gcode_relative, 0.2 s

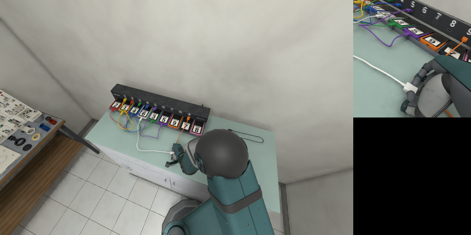R 94 490 -4, -30 21 -93, 55 84 1, 3, tips 18 36 104, 19 63 106, 6 43 68. Base. Head 60 55. Camera -23 235 784, 29 50 -82, 87 -50 0

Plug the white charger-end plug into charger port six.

G91 G1 X1.5 Y-0.9 Z-1.1 A-4.5 B-6.8 C10.1 S0.0
M100 (thumb) 0.2 1.4 0.4
M100 (index) -0.5 -1.1 0.6
M100 (middle) 0.0 0.0 -1.9
